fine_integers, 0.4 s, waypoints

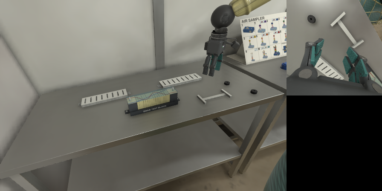R 645 -122 123, 1 1 -100, -51 86 0, 66. Base. Camera 95 359 457, 80 -17 -57, -27 -96 -10
64453,-12165,12317,-8309,30202,118,6612,0,0,0

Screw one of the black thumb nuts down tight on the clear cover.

64737,-22613,10774,-17085,26311,47,6613,-18,-1,0
